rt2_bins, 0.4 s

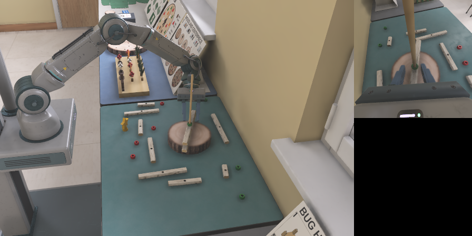R 648 -51 107, -12 -70 -70, -99 17 0, 42. Camera 385 -1111 910, 15 79 -59, 98 -18 2

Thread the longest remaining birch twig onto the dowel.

0 178 155 127 128 128 175 157
